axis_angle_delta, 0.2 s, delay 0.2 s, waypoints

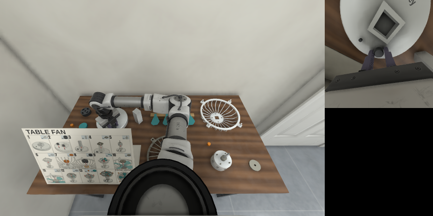R 630 285 43, 0 0 -100, 77 -64 0, 29. Base. Head 0 52. Camera 245 0 699, 62 0 -78, 0 -100 0

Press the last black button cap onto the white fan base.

position: 0.0 0.0 -0.1; rotation: -0.72 0.68 -0.18 0.2; gripper: 3.6
base: 0.0 0.0 0.1
head: -0.1 -0.1
